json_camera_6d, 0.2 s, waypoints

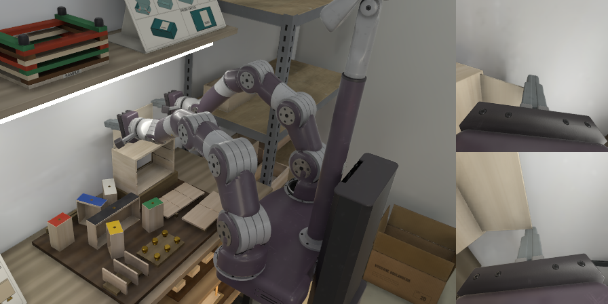R -268 -184 1674, -81 -15 57, -12 -91 -41, 0. L -396 -96 1505, -82 -15 55, -12 -90 -43, 0. Base. Camera 1042, 8 -86 -51
{"right": {"position": [-0.268, -0.184, 1.674], "rotation": [-0.580, 0.395, -0.712, -0.116, -0.905, -0.408], "gripper": 0.000}, "left": {"position": [-0.396, -0.096, 1.505], "rotation": [-0.557, 0.414, -0.720, -0.117, -0.897, -0.426], "gripper": 0.000}, "base": [0.000, 0.000, 0.000]}

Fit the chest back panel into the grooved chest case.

{"right": {"position": [-0.274, -0.154, 1.685], "rotation": [-0.557, 0.401, -0.728, -0.182, -0.914, -0.363], "gripper": 0.000}, "left": {"position": [-0.395, -0.070, 1.526], "rotation": [-0.569, 0.412, -0.712, -0.182, -0.907, -0.379], "gripper": 0.000}, "base": [0.000, 0.000, 0.000]}
